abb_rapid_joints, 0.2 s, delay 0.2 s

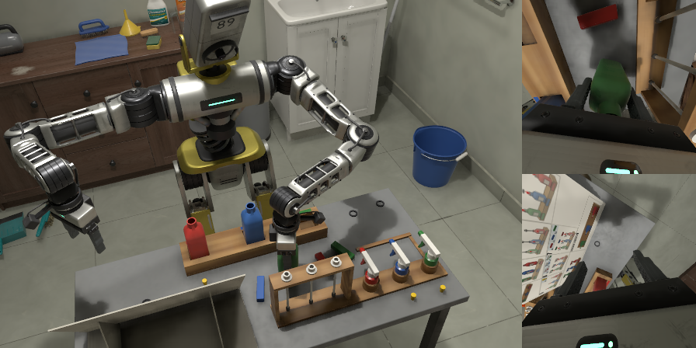R joints 92 82 -77 108 -85 104 -104, 369 -410 280, 0 0 -100, -76 -65 -1, 84. L joints 72 24 -85 92 73 -88 136, 446 68 101, 1 0 -100, 93 -36 0, 61. Torso joints 416. Base. Camera 1184 -170 1101, -72 18 -67, 29 95 -6
T_ROB_R: MoveAbsJ [92.2,82.4,-77.4,107.6,-85.0,103.7,-104.4], vmax, fine, tool0;
T_ROB_R: g_MoveTo 83.7;
T_ROB_L: MoveAbsJ [71.9,24.0,-84.9,91.9,73.1,-88.3,136.4], vmax, fine, tool0;
T_ROB_L: g_MoveTo 60.7;
Set_torso [416.5];
Set_base [0.0,0.0,0.0];

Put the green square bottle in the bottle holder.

T_ROB_L: MoveAbsJ [72.6,24.2,-84.3,92.5,73.8,-89.3,136.6], vmax, fine, tool0;
T_ROB_L: g_MoveTo 46.7;
Set_base [-0.2,0.0,0.0];
